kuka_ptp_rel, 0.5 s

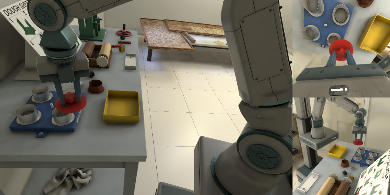R joints 28 29 38 93 -18 66 -116, 579 -9 115, -1 0 -100, -77 -64 0, 30. Torso joints 402. Base. Camera 323 329 438, 10 -79 -61, -97 -21 11

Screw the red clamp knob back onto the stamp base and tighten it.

PTP_REL {A1 -0.43, A2 16.82, A3 6.94, A4 -21.11, A5 -12.48, A6 9.62, A7 -45.00}
GRIP(20.1)
